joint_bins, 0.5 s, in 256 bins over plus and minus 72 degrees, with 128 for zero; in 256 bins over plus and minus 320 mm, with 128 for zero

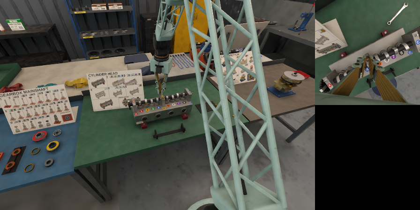R joints 4 40 100 0 40 -149, 819 -55 1016, 0 0 -100, -57 -82 0, 12. Torso joints 186. Base. Head -16 43. Camera 60 187 1621, 70 -20 -68, -27 -96 0

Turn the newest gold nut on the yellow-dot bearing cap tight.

128 128 128 128 128 178 0 128 128 128 128 128 128
